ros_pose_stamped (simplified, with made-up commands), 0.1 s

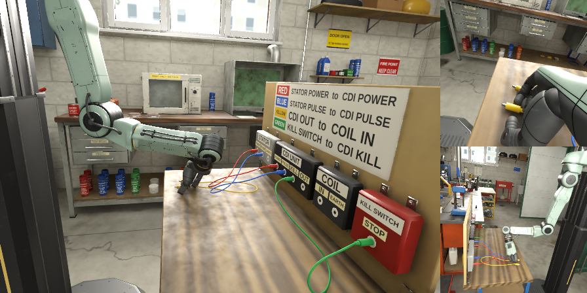R 381 35 -2, -41 10 -91, 24 97 0, 12, tips 23 34 128, 23 79 130, 8 52 90, -13 48 79. Base. Camera 337 -809 395, 21 94 -26, 98 -20 4
pose: {position: {x: 0.3808, y: 0.0351, z: -0.0023}, orientation: {x: -0.116, y: -0.969, z: -0.024, w: 0.215}}
gripper: {position: 0.0124}
thumb: {thumb_x: 0.0225, thumb_y: 0.0339, thumb_z: 0.1282}
index: {index_x: 0.0234, index_y: 0.0787, index_z: 0.1303}
middle: {middle_x: 0.0082, middle_y: 0.0520, middle_z: 0.0898}
ring: {ring_x: -0.0134, ring_y: 0.0484, ring_z: 0.0792}
base: {forward: 0.0000, left: 0.0000, turn_left: 0.000}

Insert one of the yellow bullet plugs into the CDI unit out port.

pose: {position: {x: 0.3808, y: 0.0352, z: -0.0031}, orientation: {x: -0.116, y: -0.969, z: -0.025, w: 0.215}}
gripper: {position: 0.0093}
thumb: {thumb_x: 0.0225, thumb_y: 0.0369, thumb_z: 0.1282}
index: {index_x: 0.0234, index_y: 0.0757, index_z: 0.1303}
middle: {middle_x: 0.0082, middle_y: 0.0521, middle_z: 0.0891}
ring: {ring_x: -0.0139, ring_y: 0.0480, ring_z: 0.0788}
